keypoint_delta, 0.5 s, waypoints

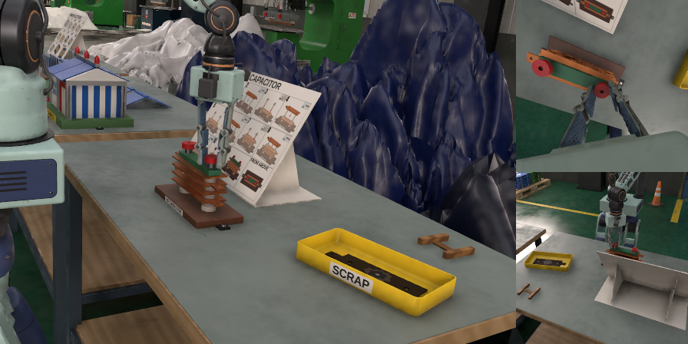R -67 321 1157, 0 100 0, 92 0 -38, 30. Base. Camera 457, 3 29 96, 100 -9 0

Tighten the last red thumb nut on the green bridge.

R500500500487500502515500497 B500500500
